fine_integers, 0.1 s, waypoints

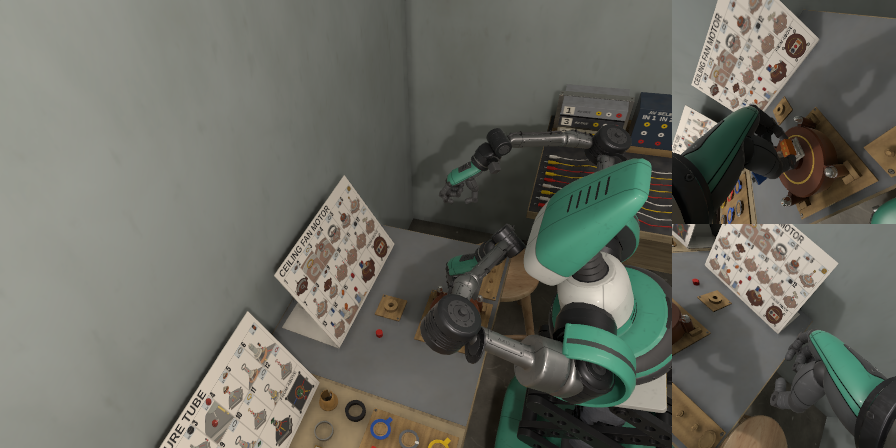R 468 -285 173, -5 17 -98, 97 25 -1, 18, tips 17 24 107, 17 70 108, 6 44 74, -10 40 66, -22 40 59. L 402 -19 110, 2 26 -97, -100 8 0, 13, tips 15 -27 124, 15 -64 126, 7 -45 63, -10 -42 56, -22 -41 51. Base. Camera 238 836 1235, 37 -62 -70, -91 -39 -13
46779,-28471,17324,-18280,-23694,-1491,1835,1690,2369,10673,1708,7034,10801,621,4374,7411,-982,4032,6604,-2158,3950,5900,40221,-1879,10992,-19964,21601,2674,1280,1464,-2688,12429,1500,-6418,12560,671,-4519,6304,-967,-4203,5621,-2183,-4146,5099,0,0,0

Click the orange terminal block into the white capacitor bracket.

46740,-28559,17378,-18123,-23760,-1535,1852,1783,2389,10678,1750,6994,10800,623,4383,7352,-987,3953,6535,-2139,3949,5903,40142,-1695,10792,-20711,21318,2751,0,1697,-4453,11927,1755,-4703,12036,667,-4494,6329,-966,-4092,5747,-2115,-4054,5171,-8,-16,-2
